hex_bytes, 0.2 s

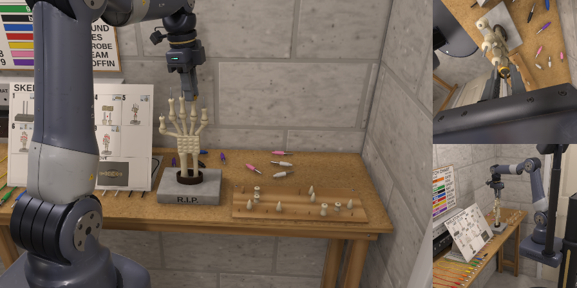R -64 378 903, 12 99 -4, 32 0 95, 20. Base. Camera 674, 0 50 87, 100 1 0

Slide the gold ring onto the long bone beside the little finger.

7E880880A7FE935801FFF800800800
